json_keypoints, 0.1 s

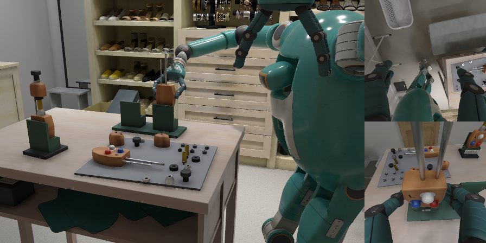R 484 -300 153, 33 73 -60, 91 -41 1, 67, tips 0 -44 145, 12 40 146, -12 40 146. L 301 437 381, -1 0 -100, 82 -58 -1, 126, tips 0 75 145, 12 -74 147, -12 -74 147. Base. Camera 508 1016 466, -6 -95 -31, -100 6 0
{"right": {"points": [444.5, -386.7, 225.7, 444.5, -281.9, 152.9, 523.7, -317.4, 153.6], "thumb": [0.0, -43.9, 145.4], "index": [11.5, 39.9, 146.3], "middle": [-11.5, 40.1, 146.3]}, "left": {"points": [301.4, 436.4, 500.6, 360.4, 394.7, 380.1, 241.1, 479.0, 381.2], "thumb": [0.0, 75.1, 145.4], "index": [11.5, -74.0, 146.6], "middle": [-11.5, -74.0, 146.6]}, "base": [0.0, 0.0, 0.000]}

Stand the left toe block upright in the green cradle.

{"right": {"points": [446.6, -384.1, 221.2, 452.9, -282.1, 148.6, 519.2, -311.3, 149.5], "thumb": [0.0, -14.0, 139.4], "index": [11.5, 16.4, 142.3], "middle": [-11.5, 16.6, 142.3]}, "left": {"points": [301.3, 436.5, 500.7, 360.3, 394.8, 380.2, 240.9, 479.1, 381.2]}, "base": [0.0, 0.2, 0.000]}
